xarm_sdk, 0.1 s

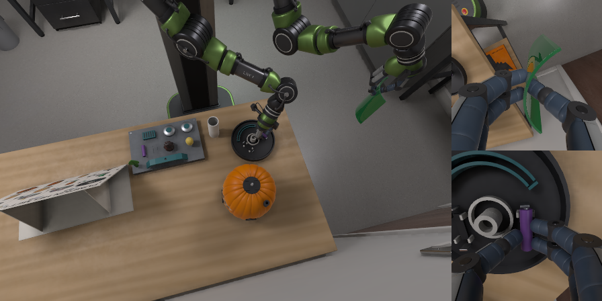R 464 209 44, 2 1 -100, -55 83 -1, 8, tips 0 -13 146, 12 12 146, -12 12 146. L 504 540 298, -2 -4 -100, 50 86 -5, 0, tips 0 7 145, 12 -7 147, -12 -7 146. Base. Camera 840 -45 959, -35 9 -93, 23 97 1
right.set_servo_cartesian([463.6, 209.2, 44.0, -179.7, 1.3, -146.5])
right.set_gripper_position(53)
right.move_thumb(0.0, -13.0, 145.6)
right.move_index(11.5, 12.4, 146.4)
right.move_middle(-11.5, 11.6, 146.4)
left.set_servo_cartesian([503.6, 539.8, 298.3, -177.1, 0.2, 149.9])
left.set_gripper_position(0)
left.move_thumb(0.0, 7.3, 145.5)
left.move_index(11.5, -6.9, 146.6)
left.move_middle(-11.5, -7.3, 146.3)
base.move(0.0, 0.0, 0.0)

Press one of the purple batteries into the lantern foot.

right.set_servo_cartesian([464.3, 209.3, 43.1, -179.7, 1.4, -146.5])
right.set_gripper_position(88)
right.move_thumb(0.0, -15.9, 145.6)
right.move_index(11.5, 16.3, 146.5)
right.move_middle(-11.5, 15.4, 146.5)
left.set_servo_cartesian([503.9, 540.0, 298.2, -177.1, 0.2, 149.9])
left.move_thumb(0.0, -0.8, 141.4)
left.move_index(11.5, 0.7, 143.6)
left.move_middle(-11.5, -1.0, 144.0)
base.move(-0.1, -0.2, 0.0)
